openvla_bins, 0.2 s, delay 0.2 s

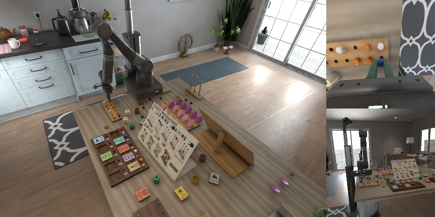R -465 -86 1581, -3 76 65, -56 -55 62, 18. Base. Camera 1042, 3 -76 -65

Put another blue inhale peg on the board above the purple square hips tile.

141 144 89 128 128 128 0 128 128 128
